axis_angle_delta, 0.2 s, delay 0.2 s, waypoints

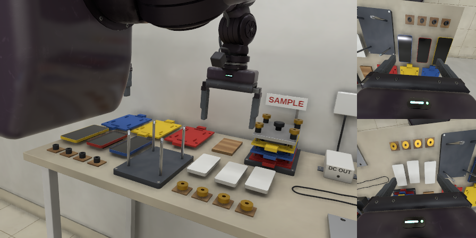R 443 -182 173, 0 0 -100, 0 100 0, 110. L 460 194 192, 0 0 -100, 0 100 0, 110. Base. Camera -201 -371 354, 86 43 -28, 46 -89 6

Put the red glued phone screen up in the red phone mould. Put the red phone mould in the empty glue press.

right position: 0.3 0.4 -0.1; rotation: 0.00 0.02 1.00 2.7
left position: 0.0 0.0 -0.3; rotation: 0.01 0.01 -1.00 4.0
base: 0.0 0.0 0.0
